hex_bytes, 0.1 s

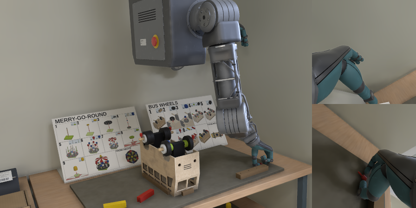R 447 581 1361, 2 100 -7, 91 0 41, 11, tips 17 29 106, 18 65 108, 6 44 74, -10 40 66. L 406 37 1625, 0 100 0, -89 0 -45, 96, tips 15 12 123, 21 -106 124, 4 -106 125, -13 -107 122. Base. Camera 589, -1 19 98, 100 6 0

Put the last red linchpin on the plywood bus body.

800800800800800800E557FF81E8038027E3807800800800800800800800800800800800800000800800800800800800800800800800800800800800800
